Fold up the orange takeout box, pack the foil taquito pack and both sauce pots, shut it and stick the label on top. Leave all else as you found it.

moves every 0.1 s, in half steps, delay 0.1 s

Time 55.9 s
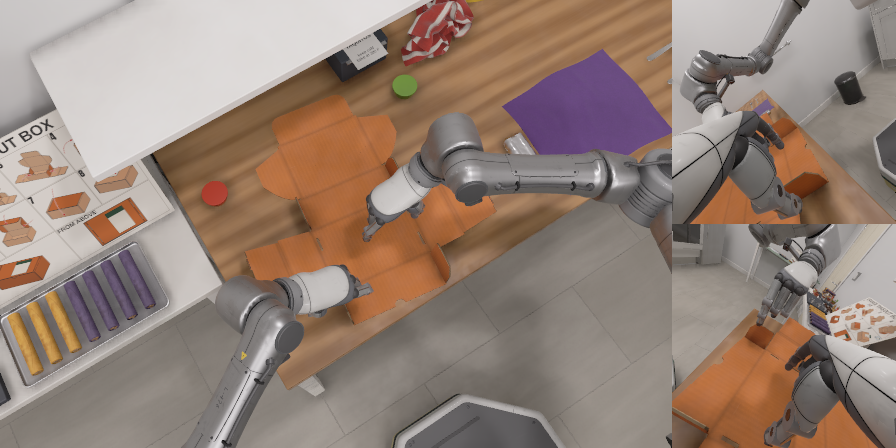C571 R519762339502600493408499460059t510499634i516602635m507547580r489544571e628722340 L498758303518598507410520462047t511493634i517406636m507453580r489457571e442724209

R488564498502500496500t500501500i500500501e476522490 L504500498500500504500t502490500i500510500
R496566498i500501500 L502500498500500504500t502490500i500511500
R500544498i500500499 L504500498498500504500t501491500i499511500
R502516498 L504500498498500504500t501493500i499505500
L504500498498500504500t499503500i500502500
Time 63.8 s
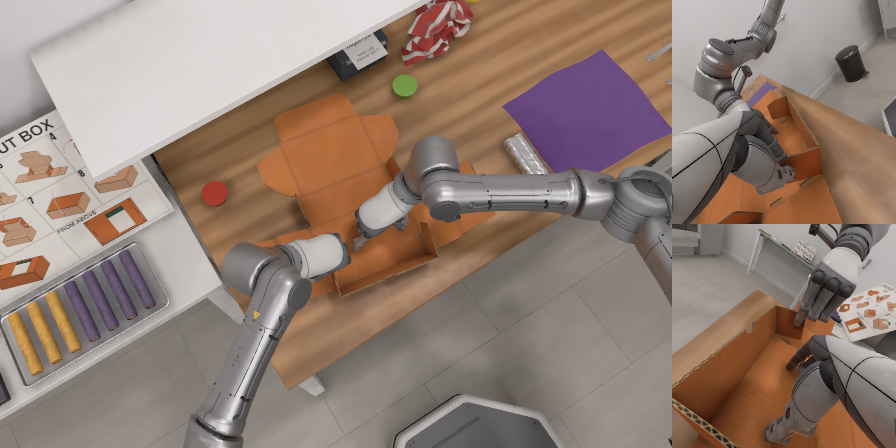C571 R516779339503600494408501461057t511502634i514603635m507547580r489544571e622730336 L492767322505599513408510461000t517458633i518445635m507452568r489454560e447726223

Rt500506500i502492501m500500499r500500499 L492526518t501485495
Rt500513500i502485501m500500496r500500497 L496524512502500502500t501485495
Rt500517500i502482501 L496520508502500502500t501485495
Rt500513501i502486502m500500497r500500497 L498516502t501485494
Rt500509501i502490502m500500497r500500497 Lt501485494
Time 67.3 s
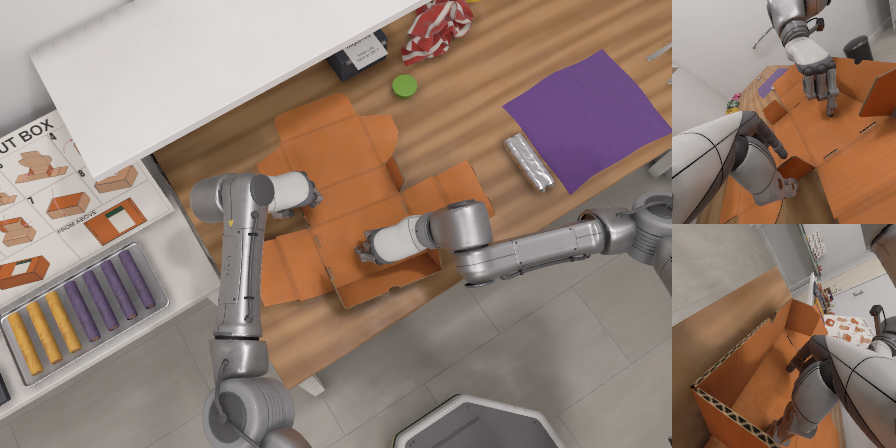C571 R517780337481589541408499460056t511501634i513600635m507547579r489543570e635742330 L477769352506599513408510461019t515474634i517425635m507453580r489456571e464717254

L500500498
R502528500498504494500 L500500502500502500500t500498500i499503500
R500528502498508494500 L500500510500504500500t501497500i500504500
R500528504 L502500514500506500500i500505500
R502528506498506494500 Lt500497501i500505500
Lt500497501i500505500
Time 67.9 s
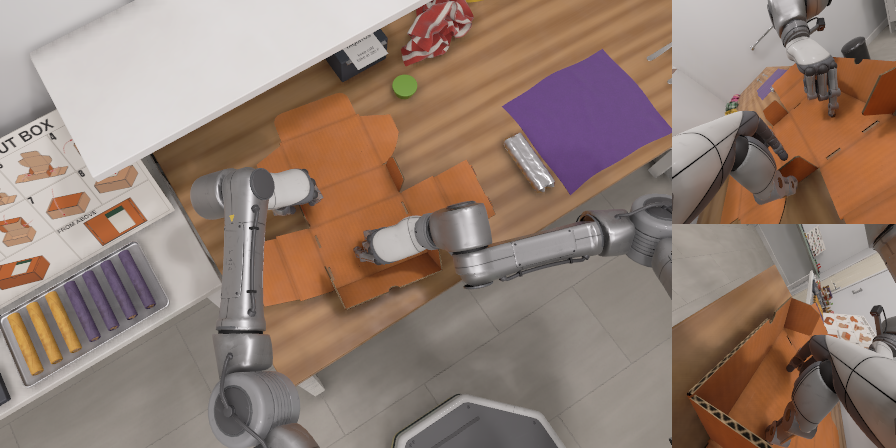C571 R516780337482589541408499461057t510500634i513601635m507547579r489543570e634743329 L477769353506599513407510464014t515471634i516429635m507453580r489456571e467716257

R502528504 Lt500497500i500505500
L500500500t501495500i501505500
Lt501495500i501505500
L502500500t501496500i501505500
L502502500t501495500i501505500
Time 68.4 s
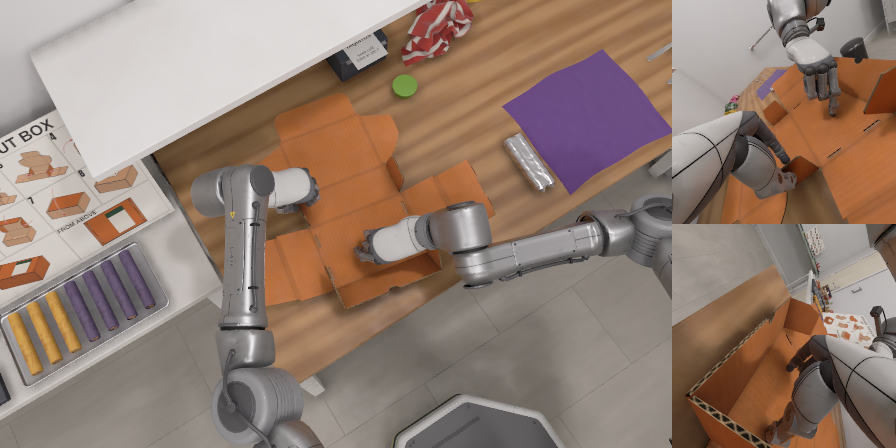C571 R516780337482589541408499462057t510500634i513601635m507547579r489543570e634743329 L477769354506599513407510464004t516465634i517437636m507453580r489456571e468716257

L502502500t501495500i500505500
L502500502t501495500i500505500
L502500502t501495500i500504500
L504500500t501495500
L504500498502500500500t500494498i501507498
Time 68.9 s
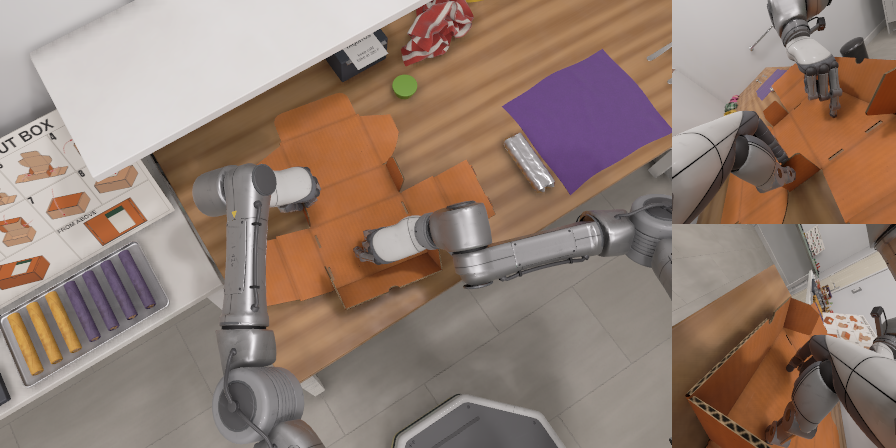C571 R516780337482589541408499462057t510500634i513601635m507547579r489543570e634743329 L478769354506599513407510464000t517460635i518443636m507453580r489456571e468716258

L502496492t501488495i502513495m500500497r500500497
L504494486504500500500t502483493i504518492
L506492480504500502500t501483493m500500496r500500497
L510490472506500502500t502482493i503517493m500500497r500500497e464510458
L512490468506500502500t502483493m500500497r500500497
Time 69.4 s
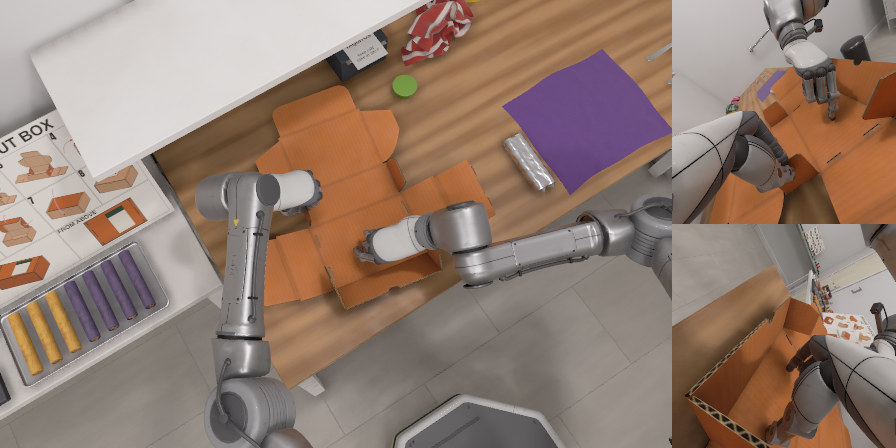C571 R516780337482589541408499462057t510500634i513601635m507547579r489543570e634743329 L479768352505599515407510464000t517458634i518445635m507453577r489456568e464718253

L514494462506500502500t501483494m500500497r500500497
L516498460508500502500t501483494m500500497r500499497
L516504458508498502500t502483494i500518492m500500497r500499497
L516510460508498502500
L516514462506500502500t502483494m500500497r500499497
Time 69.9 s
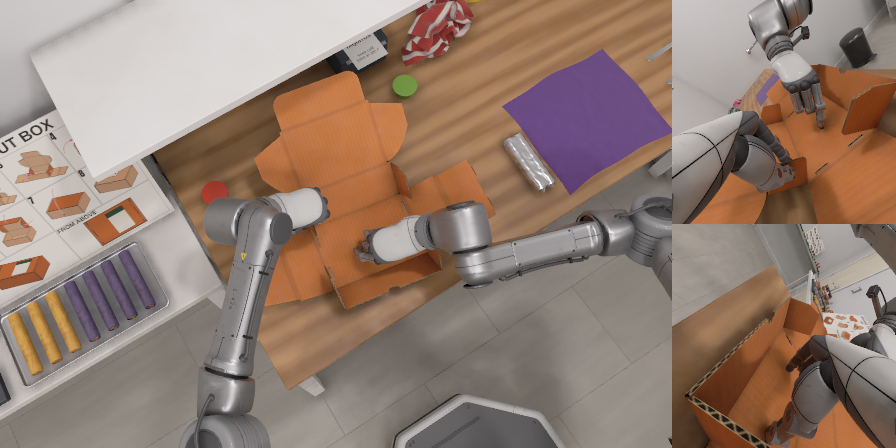C571 R516780337482589541408499462057t510500634i513601635m507547579r489543570e634743329 L482767344501597522407510464000t517458634i520444636m507453572r489455563e455722240

L514518464506500502500
L512520468506500500500
L512524472506500500500t502483494i503517493m500499498r500499499
L508524476506500502500
L508524480504500502500
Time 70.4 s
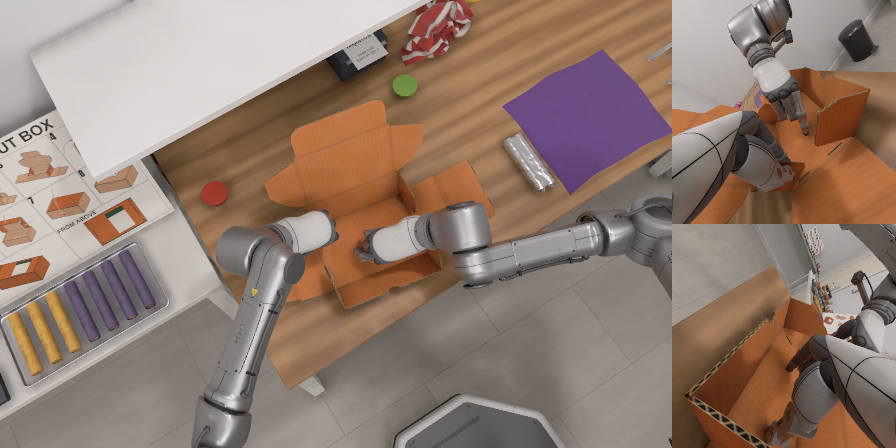C571 R516780337482589541408499462057t510500634i513601635m507547579r489543570e634743329 L485771336499596529407510464000t517458634i518445636m507452568r489454560e451728229

L506520484504500500500
L506518488502500500500
L504516492
L504516492
hold
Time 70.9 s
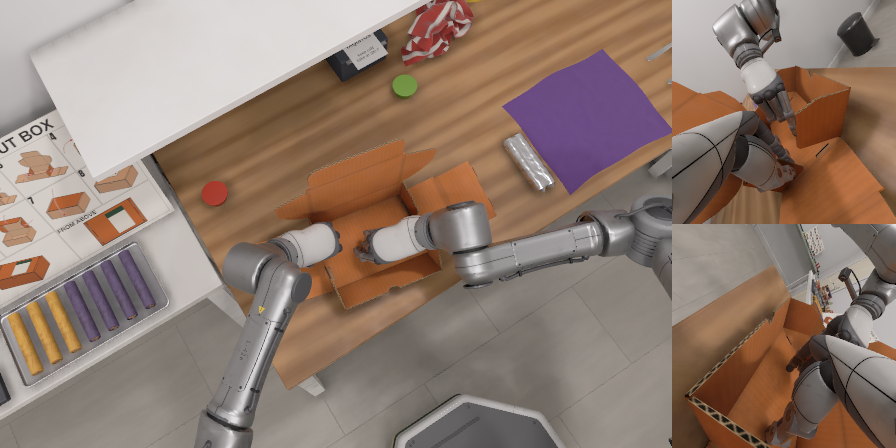C571 R516780337482589541408499462057t510500634i513601635m507547579r489543570e634743329 L486775333498594533407510464000t517458634i522445636m507451567r489454560e451731225

L502514494
Lt504482493i499518492
Lt505482493
Lt505482493
R502518504t501508501i503493501 Lt505483494i500517493
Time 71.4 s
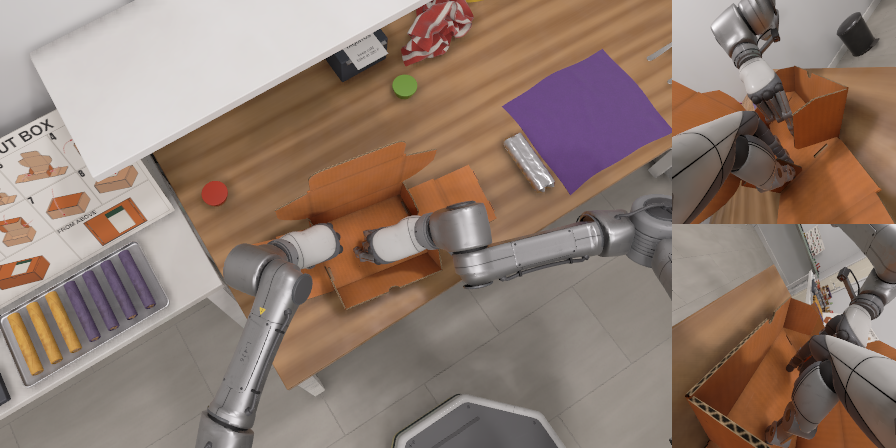C571 R516780337482589541408499462057t510500634i513601635m507547579r489543570e634743329 L487775333498595533407510464000t517458634i521445636m507451567r489454560e451732225

R502500502t501514501i503487501m500500498r500501498 Lt506483494
R502474500498504494500t501521500i504480501m500500497r500500497 Lt506483494i499518492
R500446500494504494500t501518500i504480501m500500497r500500497 Lt506482494i496520491
R500436500490508500500t501516498i502484498m500500497r500500497 Lt507483494
R498452500484516510500t501517497i501483497m500500497r500500497 Lt507482493i499518492
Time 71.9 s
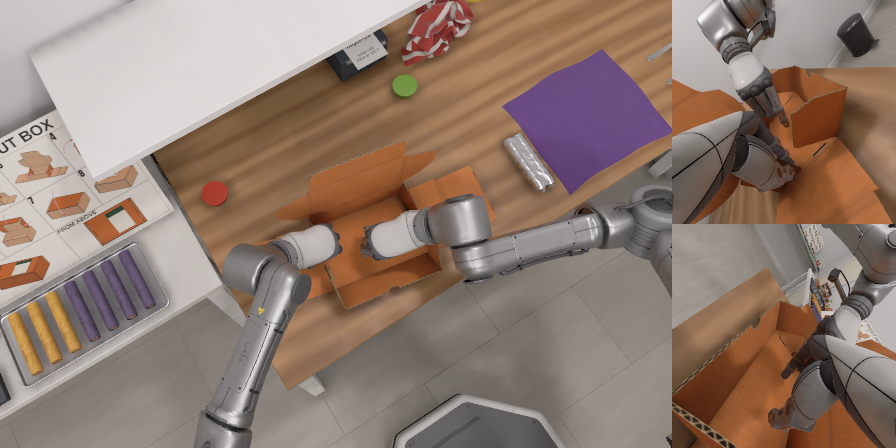C571 R516773337485591539407500464028t513520634i517581636m507547576r489544567e633740331 L487776333498595532407510464000t517458634i520445636m507451567r489454560e450732224

R498472500482518514500t499496500i498502500m500500505r500500505 Lt508482493i502516493
Rt499494501i499507501 Lt508482493
Rt499491501i499509501 Lt508482494i498518492
R500498498i500503500 L502498498500500500500t509482493i496519491
Rt500499500 Lt509482493i496519491
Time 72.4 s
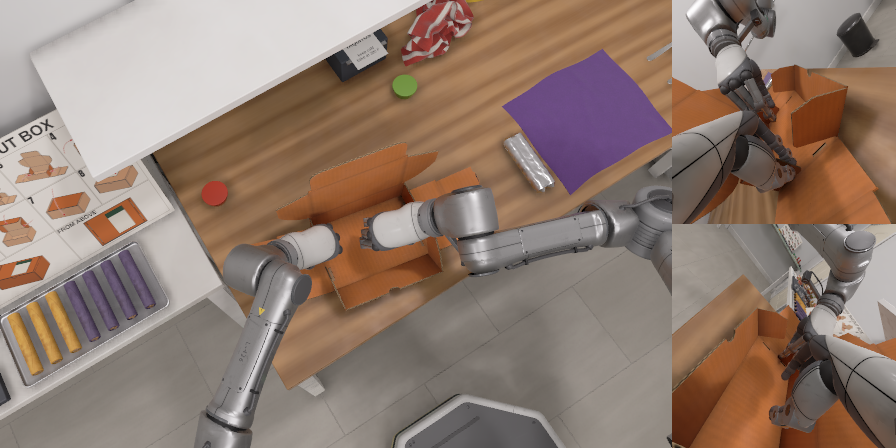C571 R516768337482593532404491473026t514521634i517580635m507547580r489544571e634740331 L487776333498595532407510464000t517458634i524445636m507451567r489454560e450732224

Lt509482493i500518492
Lt509482493i503515494
Lt509482493i502516493
Lt509482494i501518493
R502498500496504504500 L500504498t509483494
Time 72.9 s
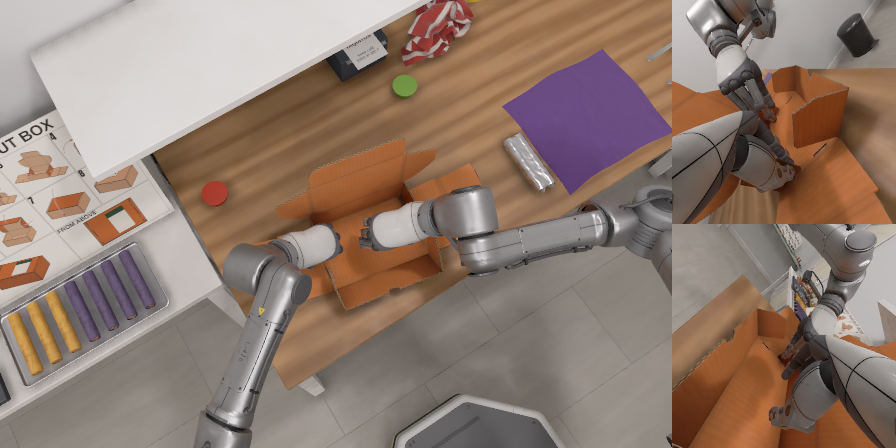C571 R516768337482593532404491473027t514520634i517581635m507547580r489544571e634740331 L487775333498595532407510464000t517458634i522444636m507452567r489454560e450732224

R504494500492508508500 L500506498t509483494
R504492500490512510500 L500508498t509482493i503516494
R502492500488514510500 L500508498t509482493
R500492500484518514500 L500510498t509482493
R502488502478522516500 L500508498500500500500t509482493
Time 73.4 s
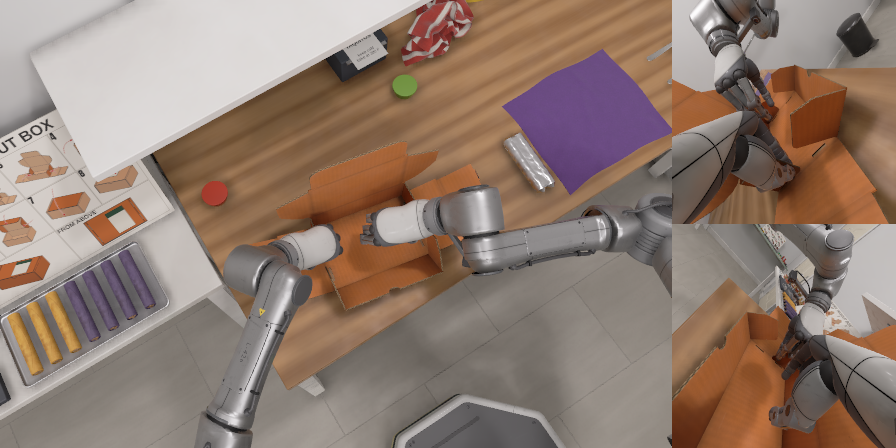C571 R516767337478594526403482483027t514520634i517581635m507547580r489544571e636743329 L487776333498595532407510464000t517458634i519445636m507452567r489454560e450732224

R506488502476524518500 Lt509483493
R506488504474524516500 Lt509483493
R508490504474526516500 Lt509483493
R508490504472526516500 L500508498t509482494
R508490504472524518500 Lt509482494
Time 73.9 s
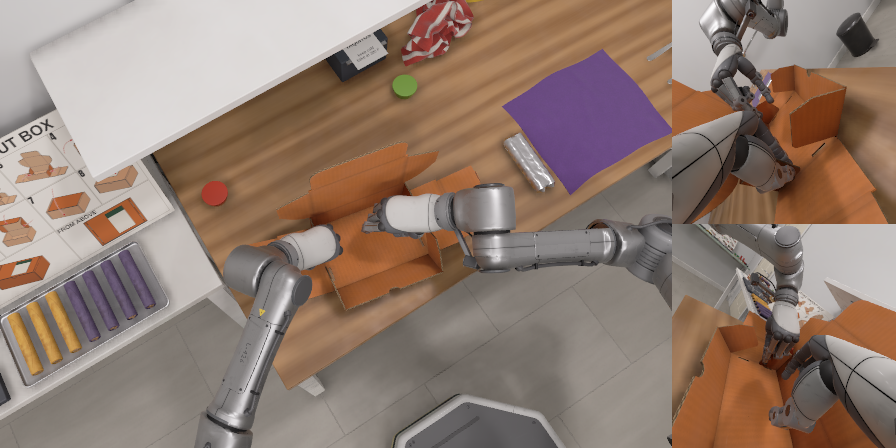C571 R517764338468594510406467509027t514520634i517581635m507547580r489544571e639751323 L487776333498595532407510464000t517458634i519445636m507452567r489454560e450732224

R508490504472524518500 Lt509482494
R510492504472524516500 Lt509482493
R510492504472522516500 Lt509482493
R510492504472522516500 Lt509482493
R512492504470522516500 Lt509482493
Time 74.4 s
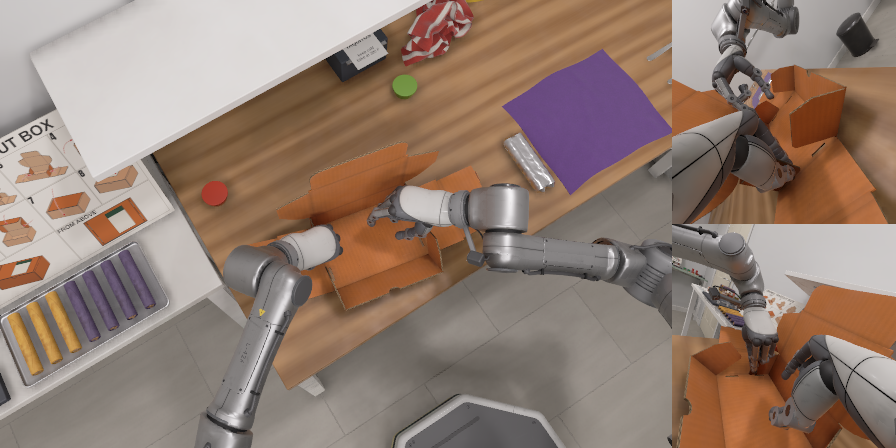C571 R519762338455589494416460537027t514520634i517581635m507547580r489544571e641761314 L487776333498595533407510464000t517458634i519445636m507452567r489454560e450732224

R512492504470522516500 Lt509482493
R512492504470522516500 Lt509482493
R514492504470522516500 Lt509482493
R516492504470520516500 Lt509482493
R516494506470520516500 Lt509482493
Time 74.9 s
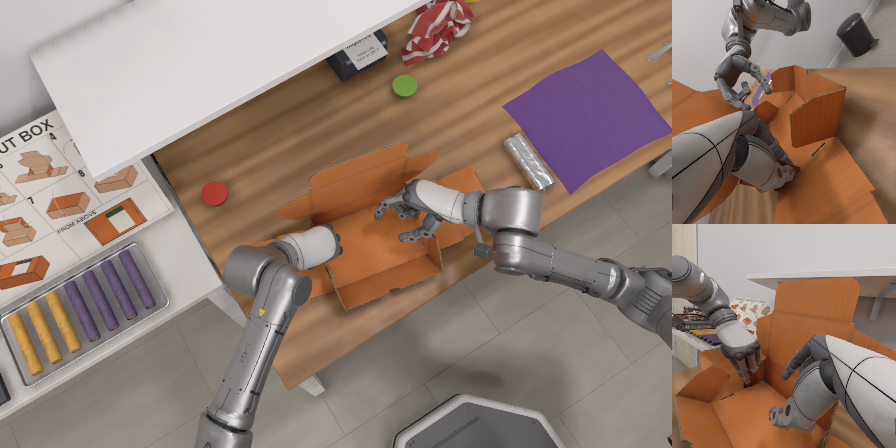C571 R521759339440578481432463563027t514520634i517581635m507547580r489544571e641769304 L487776333498595533407510464000t517458634i519445636m507452567r489454560e450732224

R516496506468520516500 Lt509482493
R518496506468520516500 Lt509482493
R520496506468518516500 Lt509482493i502516493
R524498508468518518500 Lt509482493
R524498512468518518500 Lt509483494
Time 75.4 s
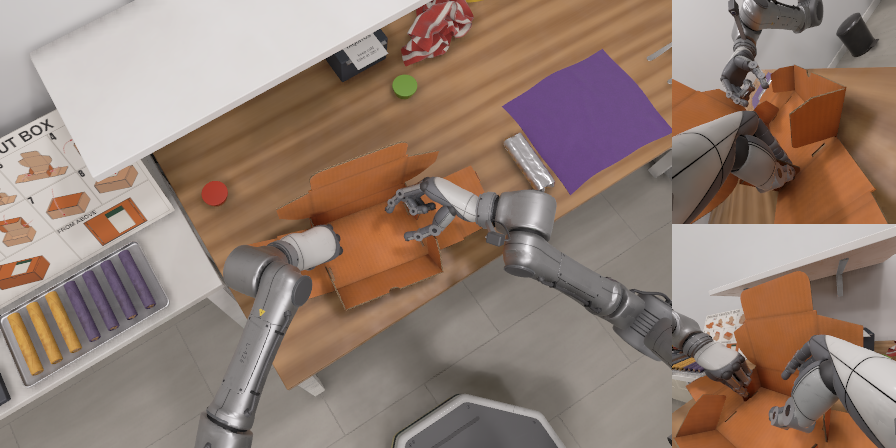C571 R525757341426562472448476582027t514520634i517581635m507547580r489544571e641776293 L487776332498595532407510464000t517458634i518444636m507452567r489454560e450732224

R522500512468518516500 Lt509483494
R520504512468516514500 Lt509483494
R518506512466516514500 Lt509483494
R514508512466516514500 Lt509484494
R510506510464514514500 Lt509484494
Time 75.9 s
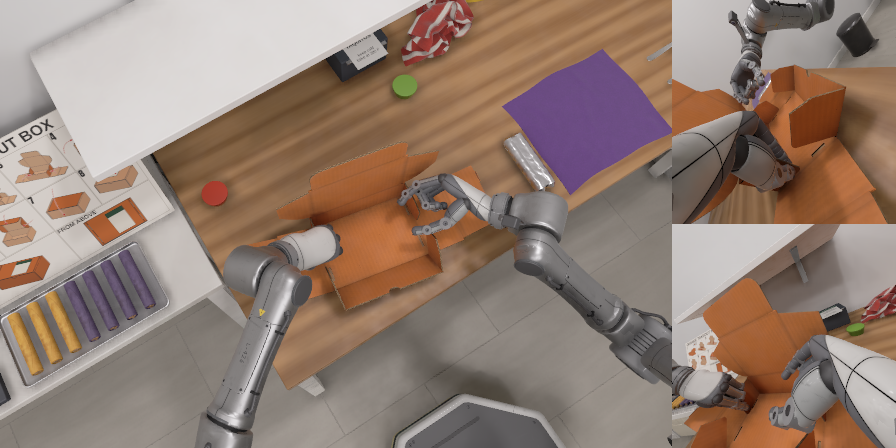C571 R530758344415542469464496593027t514520634i517581635m507547580r489544571e640781283 L487776333498595532407511464000t517457634i518444636m507452567r489454560e450732224

R508508510464514514500 Lt509484494
R506508510464512512500 Lt509484494
R504508508466512512500e496504492 Lt509484494
R504504506474510508500e508498504 Lt509484494
Lt509484494
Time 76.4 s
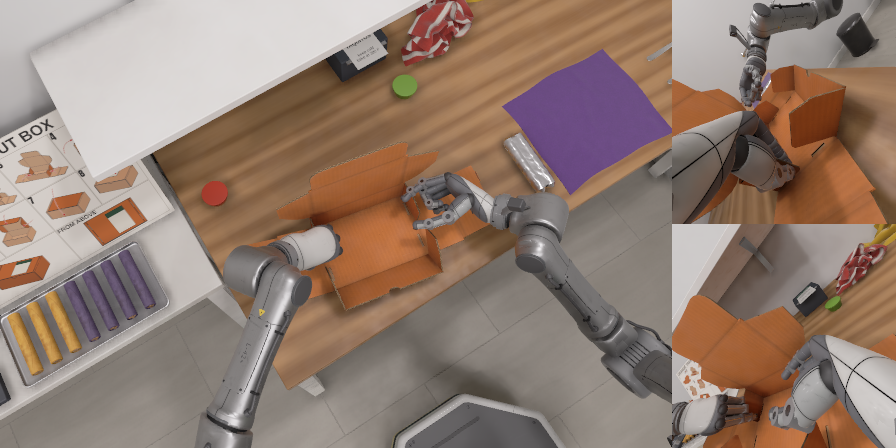C571 R531759347407521469474522594027t514520634i517581635m507547580r489544571e636783277 L487776332498595533407511464000t517457634i518444636m507452567r489454560e450732224

Lt509484494
Lt509484494
R500500500 Lt509484494
R502506500 Lt509484494
R504514500 Lt509484494
R504518498502502500500 Lt509484494
R502516498 Lt509484494
